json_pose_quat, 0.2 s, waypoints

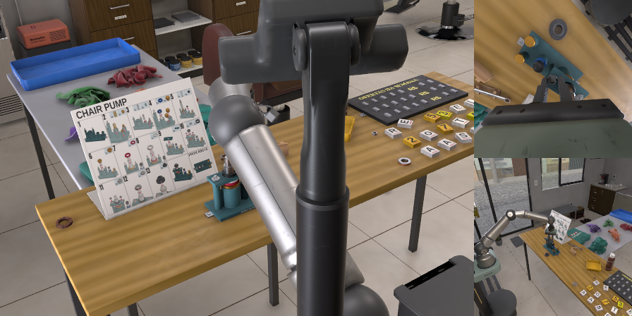R 652 -164 124, 0 0 -100, -69 73 1, 20. Base. Camera -425 437 861, 76 -41 -51, -51 -86 -6
{"arm": {"position": [0.652, -0.164, 0.124], "rotation": [0.001, 0.369, -0.929, -0.002], "gripper": 0.020}, "base": [0.000, 0.000, 0.000]}

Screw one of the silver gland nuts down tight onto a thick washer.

{"arm": {"rotation": [0.002, 0.572, -0.820, -0.001]}}
